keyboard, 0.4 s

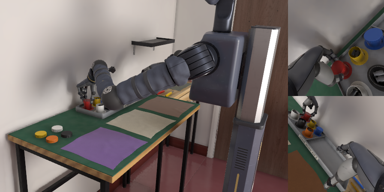R 62 419 1585, -29 96 2, -95 -29 7, 96, tips 15 -12 123, 21 106 124, 4 106 125, -13 107 122, -28 104 102. L -267 478 1359, -2 100 -1, 75 1 -66, 37, tips 17 -20 124, 23 -72 125, 7 -73 125, -10 -43 56, -22 -42 51. Base. Camera 541, 2 31 95, 100 -5 0

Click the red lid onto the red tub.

L> f4 x15 thumb -2 9 5 index 0 -4 1 middle 0 -5 2
